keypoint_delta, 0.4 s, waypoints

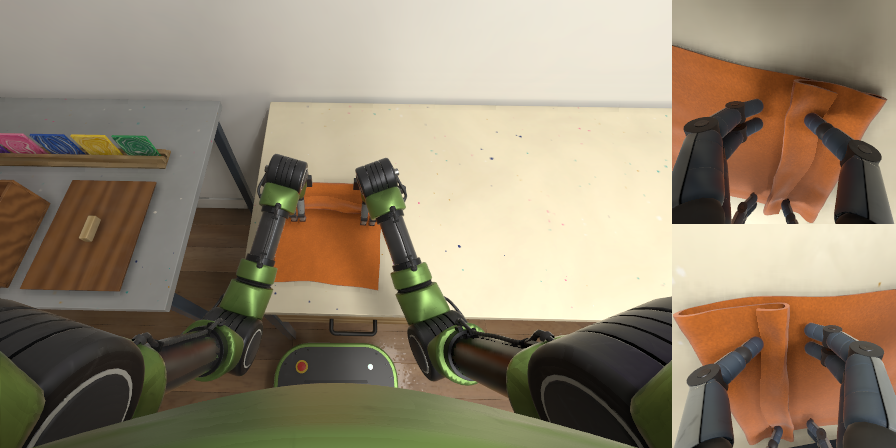R 89 774 432, 0 100 -9, -8 -9 -99, 45, tips 0 -32 146, 12 30 146, -12 31 147. L -102 773 444, 0 100 -9, 1 9 100, 45, tips 0 32 145, 12 -31 146, -12 -31 147. Base. Head 0 63. Camera 1603, 0 89 45, 100 0 0

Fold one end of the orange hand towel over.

R500500503498502478499494488t500501500i500500500m500501500 L500501502500502479500494489t500500500i500501500m500500500 B500500500
